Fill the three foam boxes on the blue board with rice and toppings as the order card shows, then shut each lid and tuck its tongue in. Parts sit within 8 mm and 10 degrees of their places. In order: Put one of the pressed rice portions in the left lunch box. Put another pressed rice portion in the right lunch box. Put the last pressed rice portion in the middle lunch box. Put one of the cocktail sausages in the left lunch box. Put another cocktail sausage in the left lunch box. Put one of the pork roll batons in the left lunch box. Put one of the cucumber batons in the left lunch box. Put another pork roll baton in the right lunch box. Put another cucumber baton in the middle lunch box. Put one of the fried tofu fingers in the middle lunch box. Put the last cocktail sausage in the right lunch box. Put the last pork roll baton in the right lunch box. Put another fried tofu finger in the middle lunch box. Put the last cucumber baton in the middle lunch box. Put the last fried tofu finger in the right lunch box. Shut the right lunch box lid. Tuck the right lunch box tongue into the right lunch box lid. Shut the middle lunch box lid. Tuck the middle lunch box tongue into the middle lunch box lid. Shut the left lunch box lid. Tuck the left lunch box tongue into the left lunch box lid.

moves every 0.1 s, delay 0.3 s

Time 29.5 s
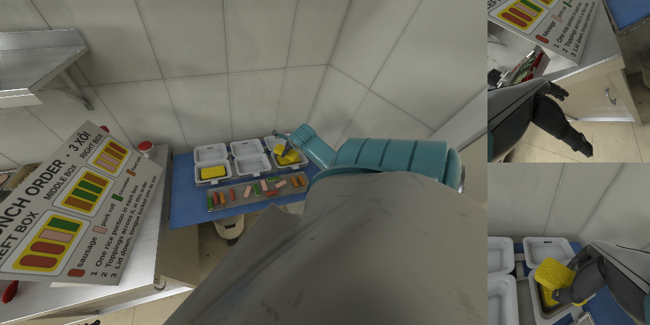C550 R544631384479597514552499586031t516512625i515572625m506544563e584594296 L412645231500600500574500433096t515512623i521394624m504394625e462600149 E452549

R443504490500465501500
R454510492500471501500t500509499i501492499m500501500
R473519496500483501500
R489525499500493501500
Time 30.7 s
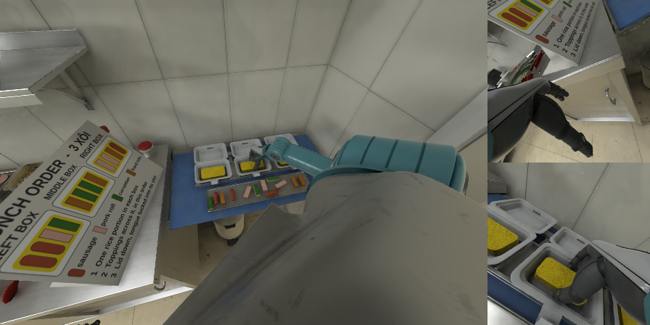C550 R508646376475597494477500597031t515513625i515572626m506545563e581590309 L412645231500600500574500433096t515512623i521394624m504394625e462600149 E452549

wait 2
R500498500t500504500i500496500
R500495500t500499500i500500501
R500488500i500501500
R500481500t500498500i500501499
R500474500500499500500t500498500i500502499
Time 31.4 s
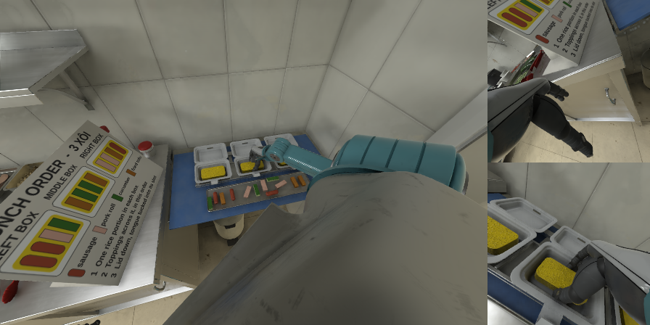C550 R508646376475597494477500597031t515513625i515572626m506545563e581590308 L412645231500600500574500433096t515512623i521394624m504394625e462600149 E452549

R502471498500496500500t500499500i500505500m500499503
R508477488500483500500t500494500i500510500m500498507
R513486477499469499500i500510500m500498507
R516494472499462499500t500497500m500499507
